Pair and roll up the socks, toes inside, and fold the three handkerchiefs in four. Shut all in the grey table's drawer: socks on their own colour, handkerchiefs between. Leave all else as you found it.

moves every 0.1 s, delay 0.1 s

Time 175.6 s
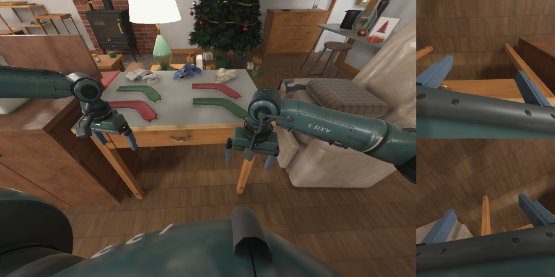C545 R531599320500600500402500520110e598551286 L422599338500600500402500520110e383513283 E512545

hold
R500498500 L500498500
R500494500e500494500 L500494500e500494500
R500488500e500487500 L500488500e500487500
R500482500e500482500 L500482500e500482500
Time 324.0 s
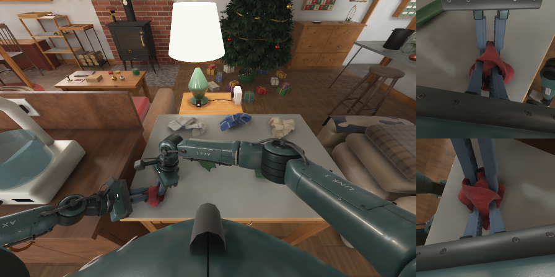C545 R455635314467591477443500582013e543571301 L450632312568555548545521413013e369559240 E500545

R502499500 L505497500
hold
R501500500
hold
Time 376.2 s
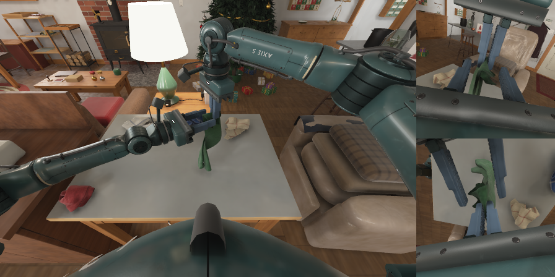C545 R505573347500600500453500588006e569529309 L502571345588500548548500412045e390571279 E500545

L500500500500500500493
hold
L500500500500500500493
hold
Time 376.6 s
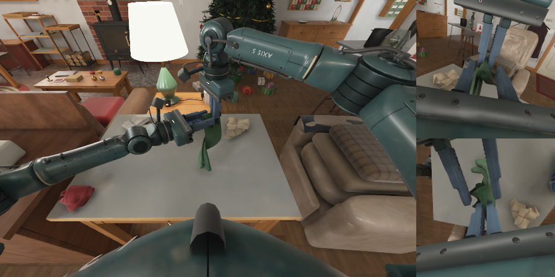C545 R505573347500600500453500588006e569529309 L502571345588500548548500412032e390571279 E500545

L500500500500500500493
hold
L500500500500500500493
hold
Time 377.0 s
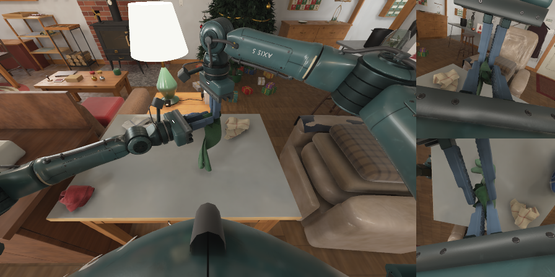C545 R505573347500600500453500588006e569529309 L502571345588500548548500412015e390571279 E500545

L500500500500500500494
hold
L500500499500500500497
hold
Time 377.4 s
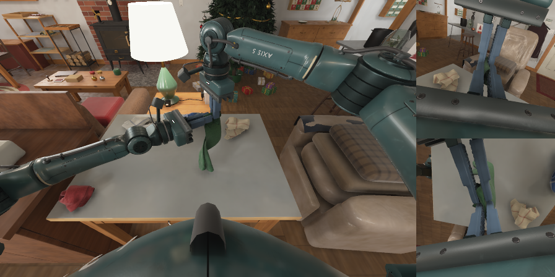C545 R505573347500600500453500588006e569529309 L502571345588500548548500412006e390571279 E500545

hold
hold
L500500500500501500497
L500500500500501500504
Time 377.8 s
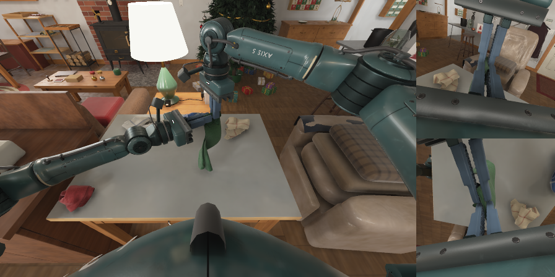C545 R505573347500600500453500588006e569529309 L502572345588500548548500412005e390571278 E500545

hold
hold
hold
hold
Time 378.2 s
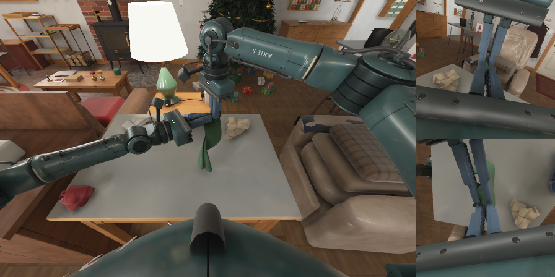C545 R505573347500600500453500588006e569529309 L502572345588500547547500412005e390568280 E500545

hold
hold
hold
R500500500500500500540
R500500500500500500540
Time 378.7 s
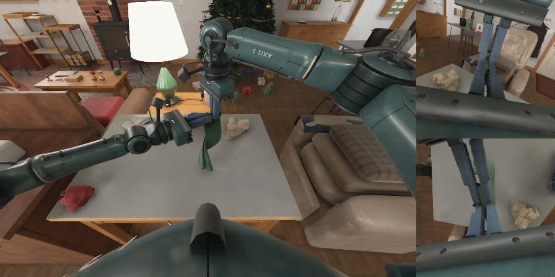C545 R505573347500600500453500588007e569529309 L502572345588500547547500412006e390568280 E500545

R500500500500500500538
L500500500
hold
hold
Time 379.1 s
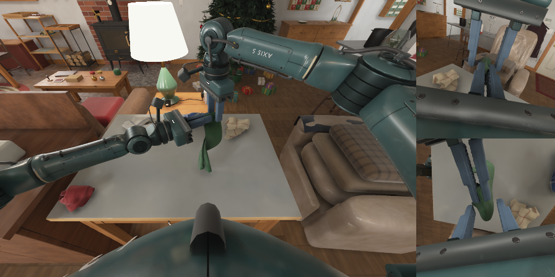C545 R505573347500600500453500588043e569529309 L502572345588500547547500412006e390568280 E500545

hold
hold
hold
hold
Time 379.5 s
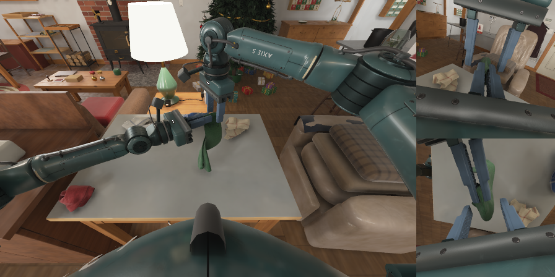C545 R505573347500600500453500588050e569529309 L502572345588500547547500412006e390568280 E500545

R501499501
R503498502
R505495503
R508493504
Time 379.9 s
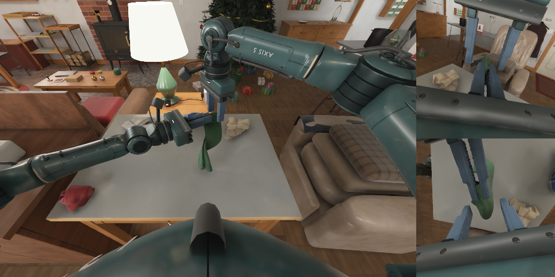C545 R506572348500600500453500588050e569528309 L502572345588500547547500412006e390568280 E500545

R510491505
R511490506
R511490506
R512491506
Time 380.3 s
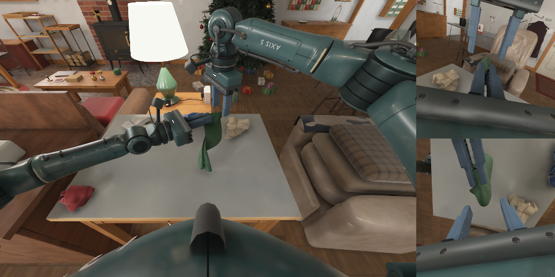C545 R510568350500600500453500588050e571527309 L502572345588500547547500412006e390568280 E500545

R513490507
R514489507
R514488507
R513489507
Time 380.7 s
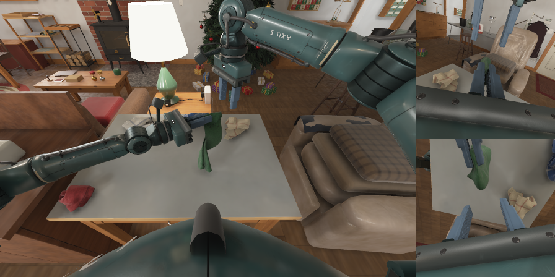C545 R516563353500600500453500588050e573525308 L502572345588500547547500412006e390568280 E500545

R511491507
R509493505
R506495503
R503498501
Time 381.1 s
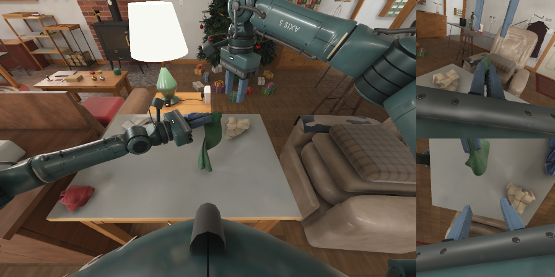C545 R521559356500600500453500588050e575523307 L502572345588500547547500412006e390568280 E500545

hold
hold
L501494500503500493500e500494504
L500489500507500487500e501486509
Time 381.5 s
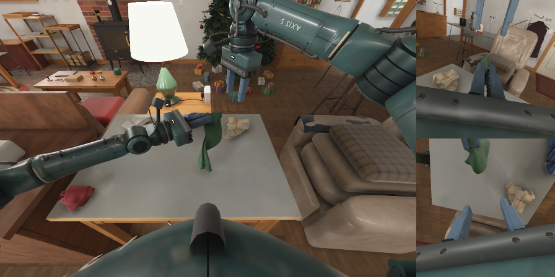C545 R521559356500600500453500588050e575523307 L502571345588499547547500412006e390568280 E500545

L499487500508499485500e502484511
L499487500509499486500e505487512
L499492500515498496500e505494508
L500497500521495508500e501501501
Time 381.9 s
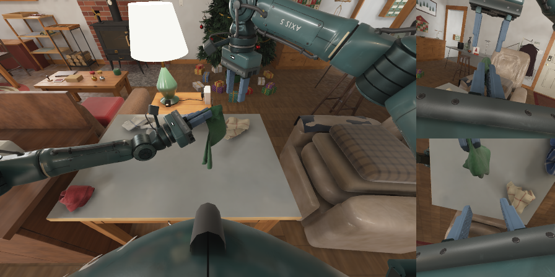C545 R521560356500600500453500588050e575523307 L502566345585475546548503412006e391563284 E500545

L500500500529491515500
L500500500535489519500
L500500500539489521500
L500500499539489521500
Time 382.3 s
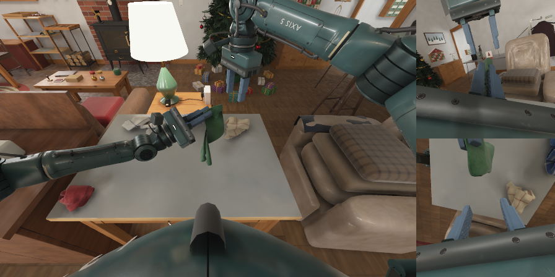C545 R521559356500600500453500588050e575523307 L502566345585474546552552432006e391565283 E500545

L500501500539488520500e500507496
L500500500539488521500
L500500500539488521500
L500500499539489521500
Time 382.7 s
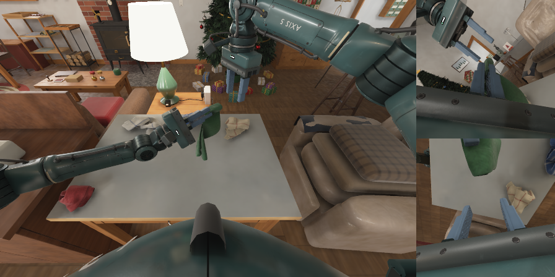C545 R521559356500600500453500588050e575523307 L502566345585474545537592484006e391568282 E500545

L500500500539489521500
L500500500539488521500
L500501500539488521500
L500500500539489521500
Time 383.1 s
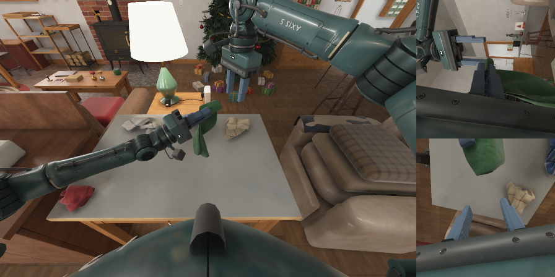C545 R521560356500600500453500588050e575523307 L502566344585474545505590544006e392573279 E500545

L500500500539489521500
L500500500539488521500
L500500500538488520500
L500500500538489520500
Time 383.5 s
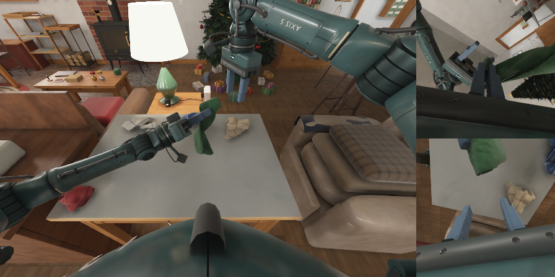C545 R521559356500600500453500588050e575523307 L502566344586474545471547583006e393578277 E500545

L500501500539489521500
L500501500539488521500
L500500500539488521500
L501500499538489521500
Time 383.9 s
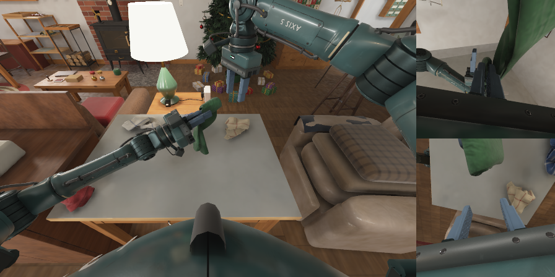C545 R521559356500600500453500588050e575523307 L502566345586475545450483585006e395582274 E500545

L501500500539489521500
L500500500538489520500
L500500500532490517500
L500500500524493513500
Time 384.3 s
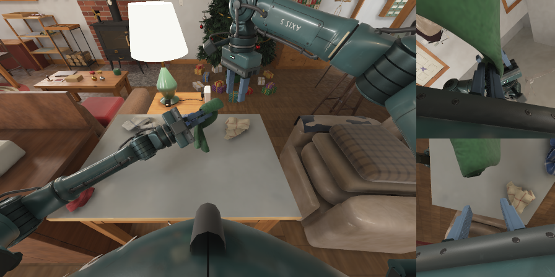C545 R521559356500600500453500588050e575523307 L502566344586475545453427550005e397585272 E500545

L500500500514496507500
hold
hold
hold
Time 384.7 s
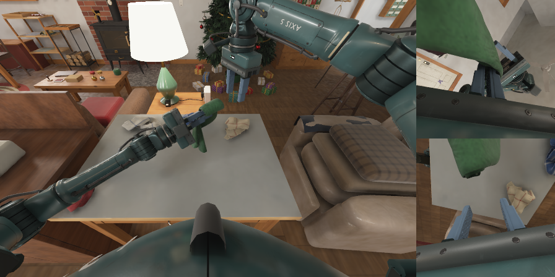C545 R521559356500600500453500588050e575523307 L502566344586475545457416534005e398587271 E500545

hold
hold
hold
hold
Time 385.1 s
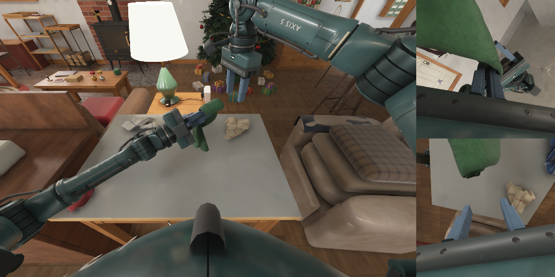C545 R521559356500600500453500588050e575523307 L502566344586475545457416534005e398587272 E500545

hold
hold
hold
hold
